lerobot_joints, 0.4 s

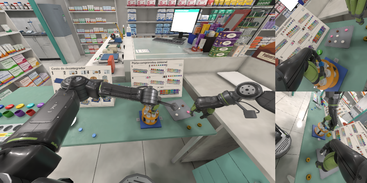R joints 91 65 -93 99 119 -63 -54, 452 -248 121, 0 0 -100, 17 98 0, 18, tips 15 24 124, 15 70 125, 6 43 74, -10 41 66, -22 39 60. L joints 87 20 -94 109 50 -78 79, 469 -24 97, 0 0 -100, -97 26 0, 7, tips 18 -31 106, 18 -62 108, 6 -44 65, -10 -43 57, -22 -42 52. Torso joints 449. Base. Camera 107 14 547, 74 14 -65, 19 -98 0
{"right_j1.pos": 90.9, "right_j2.pos": 65.1, "right_j3.pos": -93.0, "right_j4.pos": 98.9, "right_j5.pos": 119.2, "right_j6.pos": -63.4, "right_j7.pos": -53.9, "right_grip.pos": 19, "right_thumb_x.pos": 15.2, "right_thumb_y.pos": 23.7, "right_thumb_z.pos": 124.4, "right_index_x.pos": 15.3, "right_index_y.pos": 70.0, "right_index_z.pos": 125.2, "right_middle_x.pos": 6.2, "right_middle_y.pos": 43.3, "right_middle_z.pos": 74.1, "right_ring_x.pos": -10.3, "right_ring_y.pos": 40.7, "right_ring_z.pos": 65.5, "right_little_x.pos": -21.7, "right_little_y.pos": 39.3, "right_little_z.pos": 59.8, "left_j1.pos": 87.3, "left_j2.pos": 20.4, "left_j3.pos": -93.6, "left_j4.pos": 109.3, "left_j5.pos": 49.6, "left_j6.pos": -77.8, "left_j7.pos": 79.2, "left_grip.pos": 7, "left_thumb_x.pos": 17.6, "left_thumb_y.pos": -31.0, "left_thumb_z.pos": 106.3, "left_index_x.pos": 17.8, "left_index_y.pos": -61.8, "left_index_z.pos": 108.0, "left_middle_x.pos": 6.5, "left_middle_y.pos": -44.4, "left_middle_z.pos": 64.9, "left_ring_x.pos": -10.1, "left_ring_y.pos": -42.7, "left_ring_z.pos": 57.2, "left_little_x.pos": -21.9, "left_little_y.pos": -41.6, "left_little_z.pos": 51.9, "t1.pos": 449.5, "forward.pos": 0.0, "left.pos": 0.0, "turn_left.pos": 0.0}

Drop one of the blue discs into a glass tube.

{"right_j1.pos": 90.9, "right_j2.pos": 65.1, "right_j3.pos": -93.0, "right_j4.pos": 98.8, "right_j5.pos": 119.3, "right_j6.pos": -63.4, "right_j7.pos": -54.0, "right_grip.pos": 19, "right_thumb_x.pos": 15.3, "right_thumb_y.pos": 23.8, "right_thumb_z.pos": 124.4, "right_index_x.pos": 15.2, "right_index_y.pos": 69.4, "right_index_z.pos": 125.2, "right_middle_x.pos": 6.6, "right_middle_y.pos": 43.3, "right_middle_z.pos": 74.2, "right_ring_x.pos": -10.4, "right_ring_y.pos": 40.7, "right_ring_z.pos": 65.0, "right_little_x.pos": -21.4, "right_little_y.pos": 39.3, "right_little_z.pos": 59.8, "left_j1.pos": 86.9, "left_j2.pos": 20.3, "left_j3.pos": -93.8, "left_j4.pos": 109.0, "left_j5.pos": 49.2, "left_j6.pos": -77.5, "left_j7.pos": 79.2, "left_grip.pos": 0, "left_thumb_x.pos": 17.5, "left_thumb_y.pos": -33.1, "left_thumb_z.pos": 105.0, "left_index_x.pos": 18.3, "left_index_y.pos": -56.9, "left_index_z.pos": 106.0, "left_middle_x.pos": 6.5, "left_middle_y.pos": -44.5, "left_middle_z.pos": 64.8, "left_ring_x.pos": -10.2, "left_ring_y.pos": -42.9, "left_ring_z.pos": 57.1, "left_little_x.pos": -21.6, "left_little_y.pos": -41.6, "left_little_z.pos": 51.8, "t1.pos": 449.5, "forward.pos": -0.1, "left.pos": 0.0, "turn_left.pos": 0.0}
